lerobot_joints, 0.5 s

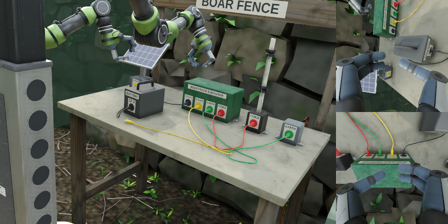R joints -4 33 72 -41 -101 -95, 675 -250 246, 7 0 -100, -1 100 0, 25, tips 0 -21 129, 12 20 131, -12 21 131. L joints -24 -6 127 14 -107 10, 469 0 283, 67 -43 -61, -65 5 -76, 25, tips 0 22 129, 12 -21 131, -12 -21 131. Torso joints 787. Base. Camera -660 -870 552, 81 47 -35, 53 -85 9
{"right_j1.pos": -4.2, "right_j2.pos": 33.4, "right_j3.pos": 71.7, "right_j4.pos": -41.3, "right_j5.pos": -100.8, "right_j6.pos": -94.7, "right_grip.pos": 20, "right_thumb_x.pos": 0.0, "right_thumb_y.pos": -21.3, "right_thumb_z.pos": 129.1, "right_index_x.pos": 11.5, "right_index_y.pos": 20.2, "right_index_z.pos": 130.8, "right_middle_x.pos": -11.5, "right_middle_y.pos": 20.7, "right_middle_z.pos": 131.0, "left_j1.pos": -24.4, "left_j2.pos": -6.4, "left_j3.pos": 126.6, "left_j4.pos": 14.0, "left_j5.pos": -107.4, "left_j6.pos": 10.0, "left_grip.pos": 20, "left_thumb_x.pos": 0.0, "left_thumb_y.pos": 21.5, "left_thumb_z.pos": 129.2, "left_index_x.pos": 11.5, "left_index_y.pos": -20.6, "left_index_z.pos": 130.7, "left_middle_x.pos": -11.5, "left_middle_y.pos": -20.6, "left_middle_z.pos": 130.6, "t1.pos": 787.5, "forward.pos": 0.0, "left.pos": 0.0, "turn_left.pos": 0.0}

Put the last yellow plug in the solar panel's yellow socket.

{"right_j1.pos": -4.2, "right_j2.pos": 33.4, "right_j3.pos": 71.7, "right_j4.pos": -41.3, "right_j5.pos": -100.8, "right_j6.pos": -94.7, "right_grip.pos": 20, "right_thumb_x.pos": 0.0, "right_thumb_y.pos": -21.8, "right_thumb_z.pos": 128.7, "right_index_x.pos": 11.5, "right_index_y.pos": 20.7, "right_index_z.pos": 130.7, "right_middle_x.pos": -11.5, "right_middle_y.pos": 20.8, "right_middle_z.pos": 130.9, "left_j1.pos": -35.6, "left_j2.pos": -0.5, "left_j3.pos": 108.3, "left_j4.pos": 24.5, "left_j5.pos": -109.0, "left_j6.pos": 43.8, "left_grip.pos": 20, "left_thumb_x.pos": 0.0, "left_thumb_y.pos": 21.4, "left_thumb_z.pos": 129.3, "left_index_x.pos": 11.5, "left_index_y.pos": -20.7, "left_index_z.pos": 130.7, "left_middle_x.pos": -11.5, "left_middle_y.pos": -20.5, "left_middle_z.pos": 130.7, "t1.pos": 787.5, "forward.pos": 0.1, "left.pos": 0.0, "turn_left.pos": 0.0}
